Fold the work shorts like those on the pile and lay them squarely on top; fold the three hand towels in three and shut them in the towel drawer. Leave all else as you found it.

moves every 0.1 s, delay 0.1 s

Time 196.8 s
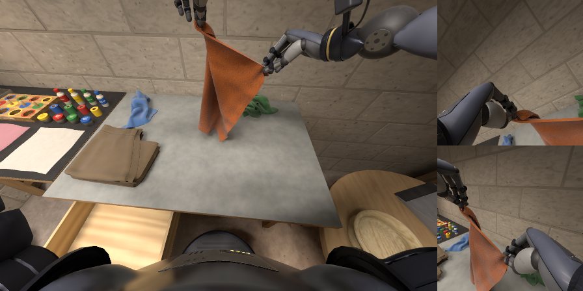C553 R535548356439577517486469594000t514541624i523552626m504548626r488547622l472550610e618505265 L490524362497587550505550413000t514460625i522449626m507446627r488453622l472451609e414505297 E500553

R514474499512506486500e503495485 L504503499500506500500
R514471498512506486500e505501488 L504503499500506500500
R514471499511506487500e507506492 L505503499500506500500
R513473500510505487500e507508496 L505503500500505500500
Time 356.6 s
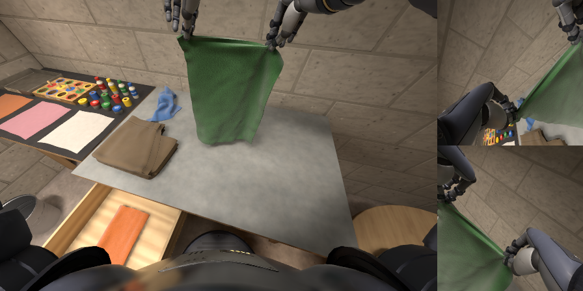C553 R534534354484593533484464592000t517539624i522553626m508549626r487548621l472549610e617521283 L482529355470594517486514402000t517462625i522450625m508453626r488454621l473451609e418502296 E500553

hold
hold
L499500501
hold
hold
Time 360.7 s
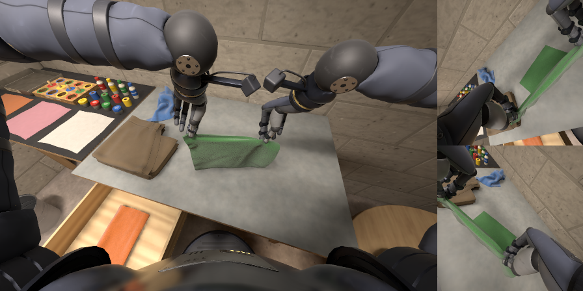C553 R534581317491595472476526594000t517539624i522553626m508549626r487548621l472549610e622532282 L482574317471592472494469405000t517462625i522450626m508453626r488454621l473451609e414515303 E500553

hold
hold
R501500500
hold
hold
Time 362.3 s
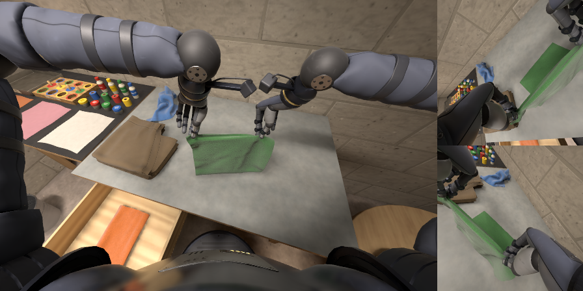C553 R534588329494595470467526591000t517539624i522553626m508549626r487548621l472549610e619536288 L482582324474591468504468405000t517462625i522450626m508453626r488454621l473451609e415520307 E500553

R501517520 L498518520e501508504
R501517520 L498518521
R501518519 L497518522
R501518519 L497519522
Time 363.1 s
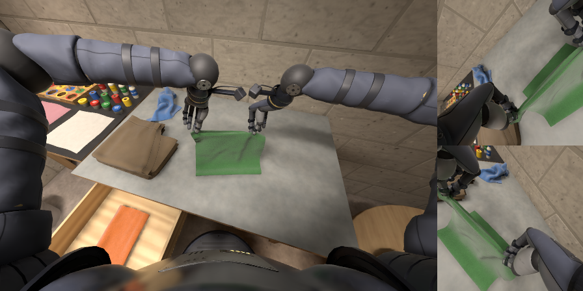C553 R533603345494595471466526591000t517539624i522553626m508549626r487548621l472549610e613542295 L481596342474591468504468405000t517462625i522450626m508453626r488454621l473451609e418529311 E500553

R501517518e493505507 L497519520
R501518518501501500500e494510507 L497519520
R501518518501501500500e492509508 L497519520501500500500
R501517518e493508507 L496519520502500500500
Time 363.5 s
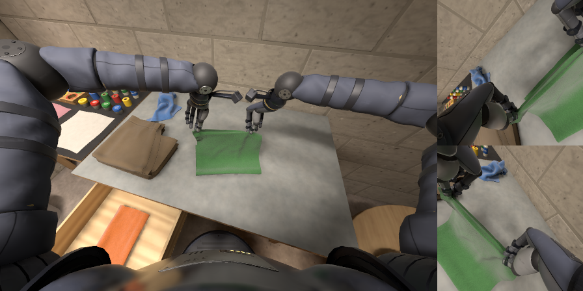C553 R532609352493596472467524591000t517539624i522553626m508549626r487548621l472549610e611544298 L481603349474591469504469405000t517462625i522450626m508453626r488454621l473451609e420532313 E500553

R501517518502500499500 L496519520502500499500
R500516518502500500500 L496518520502500499500
R501517518502501500500 L496519520502500499500
R501517519502501500500 L496519520502500498500
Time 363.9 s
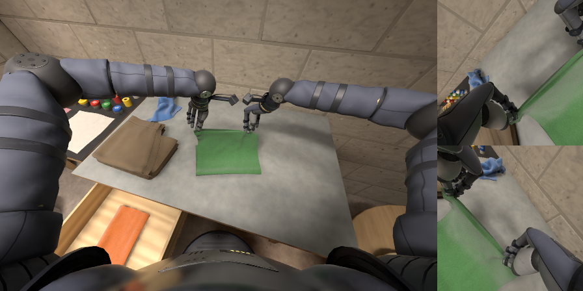C553 R532616359493596474467522592000t517539624i522553626m508549626r487548621l472549610e608548301 L480611358474592472503471404000t517462625i522450625m508453626r488454621l473451609e421537314 E500553

R501517518502500500500 L496519520502500498500
R500516518502500500500 L495519520503500498500
R500516518502501500500 L495519520503500498500e503510502
R501516518502501499500 L495519520502500498500
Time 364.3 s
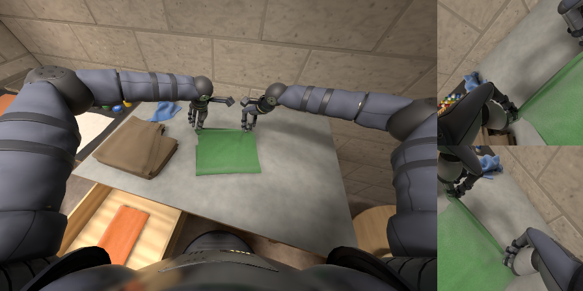C553 R531624368492597477467519592000t517539624i522553626m508549626r487548621l472549610e603554304 L479619367478594475501474403000t517462625i522450625m508453626r488454621l473451609e423544316 E500553

R501516518503501499500 L496519520503500498500
R500516518 L496519520503500498500
R500515518503500498500 L495519520503500498500
R500513518503500498500e486505508 L495518520503500497500
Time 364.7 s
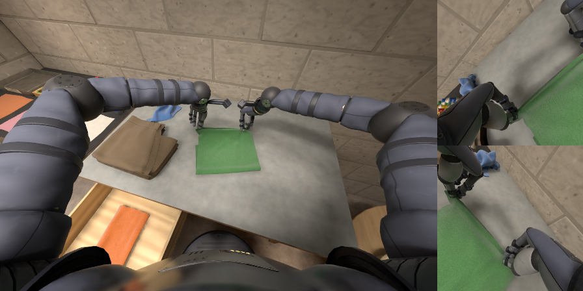C553 R530629374492597479468517593000t517539624i522553626m508549626r487548621l472549610e599557307 L478626375480595477500477403000t517462625i522450625m508453626r488454621l473451609e425548316 E500553

R500512519503501497500 L495517521503500497500
R500510521503501497500 L495516522503500497500
R500510520502500497500 L495514521503500497500
R501508519502500497500 L495513519503500498500
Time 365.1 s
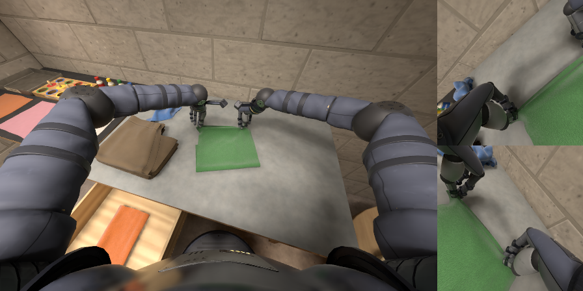C553 R530634383495598483468514594000t517539624i522553626m508549626r487548621l472549610e592559310 L477632384484597481499480402000t517462625i522450625m508453626r488454621l473451609e427554317 E500553

R501506515502500497500 L496510516503500499500e506507500
R501503511502500498500 L496508512e507505501
R502501506 L496505507
R502501502501501499500 L497503502
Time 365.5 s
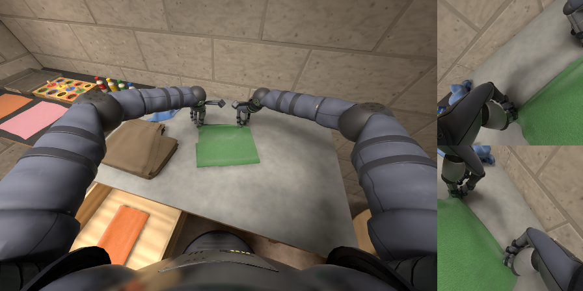C553 R529636388497599485468513594000t517539624i522553626m508549626r487548621l472549610e586562312 L477636390485598484498483401000t517462625i522450625m508453626r488454621l473451609e431558317 E500553

hold
hold
hold
R501500501501500499500 L496502501502500499500
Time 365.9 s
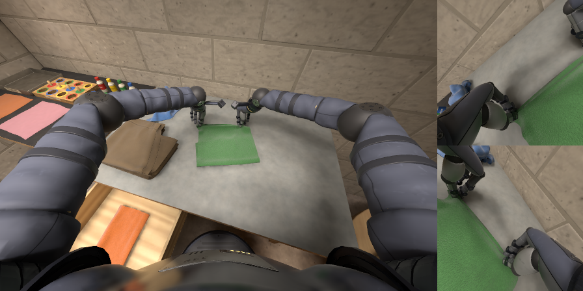C553 R529636388497599486469513594000t517539624i522553626m508549626r487548621l472549610e586562312 L477636390485598484498483401000t517462625i522450625m508453626r488454621l473451609e431558317 E500553

R499500501501500498500 L494502502502500498500
R497499501502500498500 L492502502502500497500
R496499501502501498500 L492502502502500497500
R496500500502501498500 L492502501503500498500
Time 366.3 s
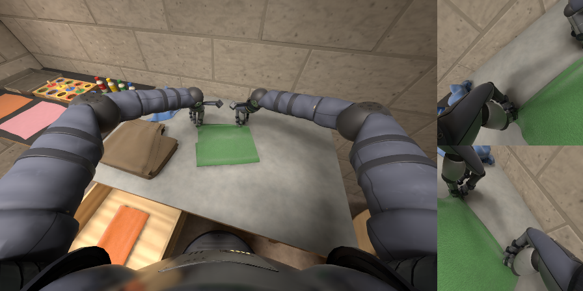C553 R528636389499599488469511595000t517539624i522553626m508549626r487548621l472549610e585562313 L475636391489598486497486401000t517462625i522450625m508453626r488454621l473451609e428558317 E500553

R497500500 L493502501503499498500
R499500501501500499500 L495502501
hold
L498501500500500500500
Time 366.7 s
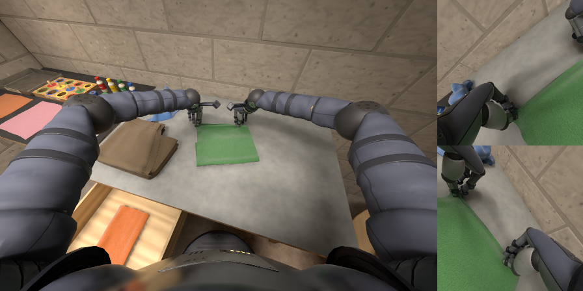C553 R526636389500599490470510595000t517539624i522553626m508549626r487548621l472549610e584561313 L474637391491599489497489401000t517462625i522450625m508453626r488454621l473451609e425559316 E500553

R502500500 L498501500
hold
L500500500500500500500
hold
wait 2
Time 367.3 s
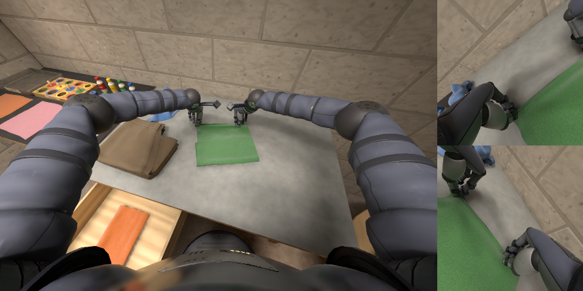C553 R526637389500599490470510595000t517539624i522553626m508549626r487548621l472549610e584561313 L474636391491599489496489401000t517462625i522450625m508453626r488454621l473451609e425558316 E500553

Ri497478490
Rt502525489i498487495m497494496r500504501l499505500 Lt501474488i498513494m497503497r499495501l498495501
Rt499504497i500502499m497507499r499514501l498513501 Lt499496497i500495500m497491500r499486502l497485502
Rt498485500i499517500m498523501r499522501l499524501 Lt498515500i500479501m499475502r499476501l499479501
Rt498479500i499520498m499522499r500522500l501519500 Lt498520500i500478500m499473502r500482500l501480499
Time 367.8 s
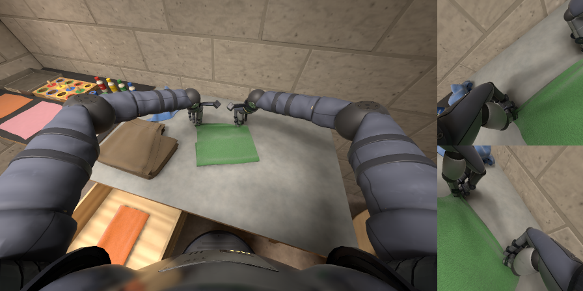C553 R526637389500599490470510595001t517539623i522556627m505554625r486557622l470558610e584561313 L474636391491599489496489401000t517462624i522446626m505448625r487444623l470441610e425558316 E500553

Rt499480501i499518498m499516499r501513499 Lt498520501i498481499m499484499r501491499l502488499
Rt500491500i500508499r501506499l502507499 Lt499509500i499492499m499494498r501493499l502493499
Rt500498500i500502500 Lt500502500i499498500
Li500501500
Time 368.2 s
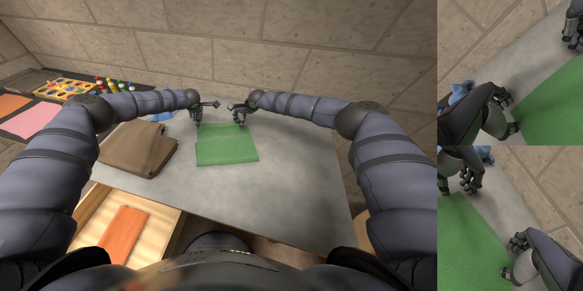C553 R527637389500599490470510595041t515519624i521575625m504574625r487574622l472574610e584561313 L474637391491599489497489401041t515482624i521425625m504426625r488429622l472425609e425559316 E500553

Ll500499500
hold
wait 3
R500493500501500500500t500494500i500505500m500506500r500506500l500506500 L500494498501500499500t500506500i500494500m500494500r500494500l500494500
R500487500502500500500 L500488497501500498500
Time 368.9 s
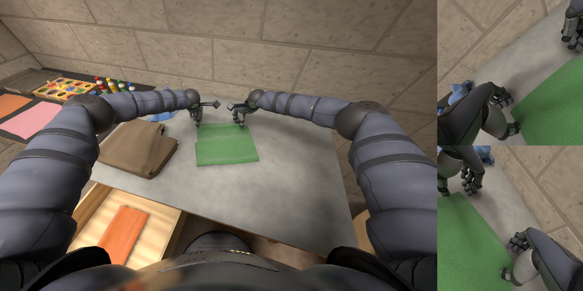C553 R526636389500599490470510595041t515519624i521575625m504575625r487575622l473577610e584561313 L474636391491599489497489401041t515481624i521426625m504425625r488425622l473423609e425559316 E500553

R500483499503500500500 L502484494502500497500
R499484497503500500500 L505484489503500497500
R501488493503501500500 L508487483504501497500
R503492487503502500500 L509492477504502497500
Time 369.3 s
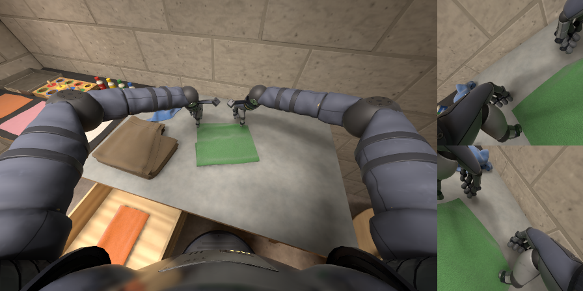C553 R526630389500600494470506595052t515513624i521580625m504580625r487581622l473583610e587558312 L476630388495600493496493400052t515487624i521420625m504420625r488419622l473417609e420555315 E500553

R504496481504502500500 L510495473504502496500e484492495
R504497477504502500500 L510497470503502497500e485493495
R505499475 L510499469502501498500
R505502475501500500500e515497492 L509502472501501499500
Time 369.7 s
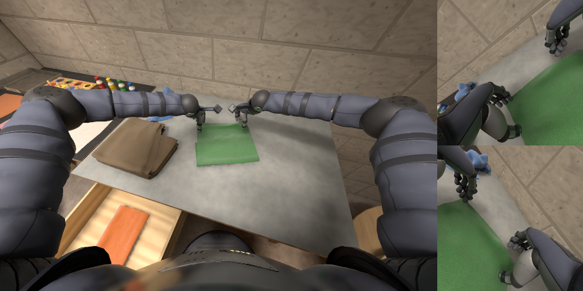C553 R528627379500600500473500596052t515513624i521580625m504580625r487581622l473583610e596556308 L480628375500600500493500400052t515487624i521420625m504419625r488419622l473417609e412552312 E500553

R503506475e514497492 L507506475
R502509476 L505508477500500500500
R502509480 L504509481
R502506486 L503506486
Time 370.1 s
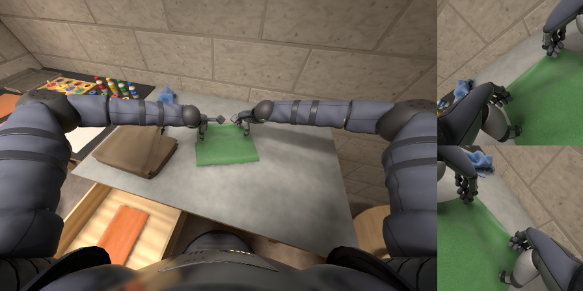C553 R529630370500600501473499596052t515513624i521580625m504580625r487581622l473583610e601555306 L483630366500600500493500400052t515487624i521420625m504419625r488419622l473417609e411553312 E500553

R501504492 L502504492
hold
hold
hold
R501505499 L502505499
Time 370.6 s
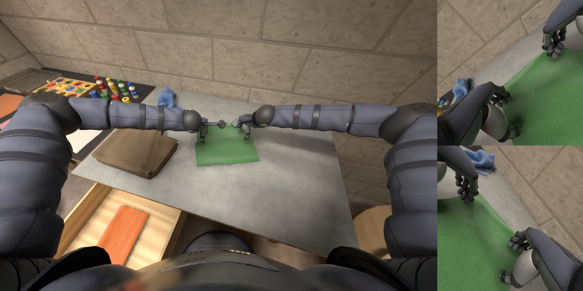C553 R530632367500600500473500596052t515513624i521580625m504580625r487581622l473583610e602556304 L483632363500600500493500400052t515487624i521420625m504419625r488419622l473417609e410554311 E500553

R503510498 L504510498
R504513499500501500500 L505513498
R504512499 L505512499
R502507499 L503508499
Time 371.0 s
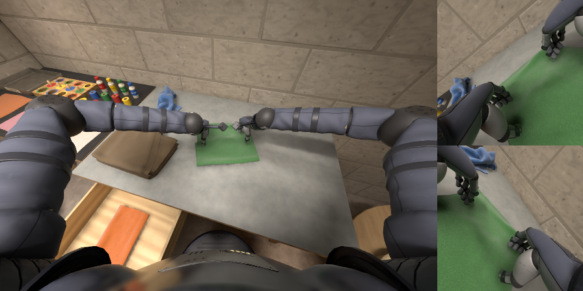C553 R531635367500600500473500596052t515513624i521580625m504580625r487581622l473583610e603558304 L485635362500600500492500400052t515487624i521420625m504419625r488419622l473417609e412557312 E500553

hold
hold
L500500500500501500500
hold
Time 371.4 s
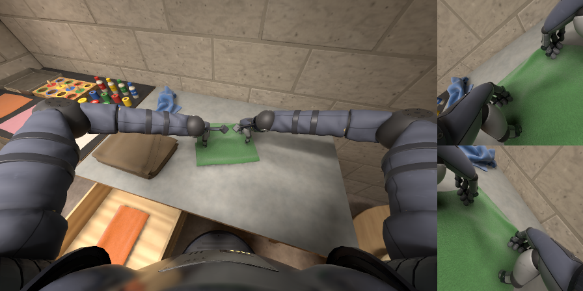C553 R531637367500600500474500596052t515513624i521580625m504580625r487581622l473583610e603560304 L486637362500600500493500400052t515487624i521420625m504419625r488419622l473417609e413558312 E500553

hold
R500501500
R500502500 L500501500
R500503500 L500502500
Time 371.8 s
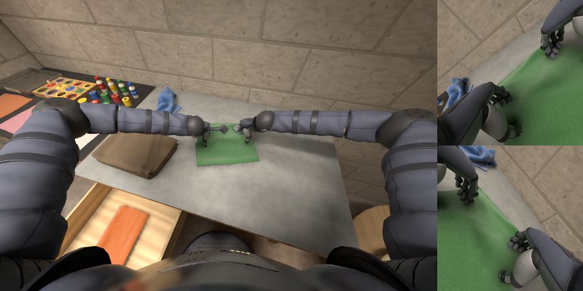C553 R531637367500600500474500596052t515513624i521580625m504580625r487581622l473583610e603560304 L486637362500600500492500400052t515487624i521420625m504419625r488419622l473417609e413558312 E500553

R500504500 L500502500
R500504500 L500502500t500499500
R500504500 L500502500
R500504500 L500503500
